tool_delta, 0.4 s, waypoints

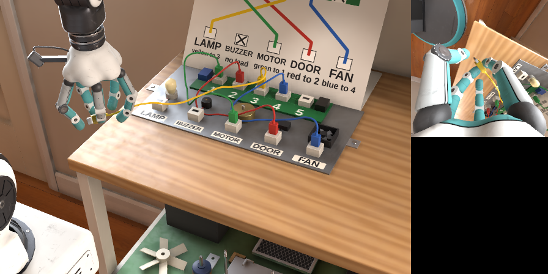R -218 667 917, 0 100 -1, 85 0 53, 60, tips 0 -42 147, 18 -3 151, 22 30 147, -21 28 147, -4 -4 145. Base. Camera 1583, -3 62 78, 100 4 0

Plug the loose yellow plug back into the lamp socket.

R501499544500500500501t500500500i490501496m500500500r500500500l510500494 B500500500
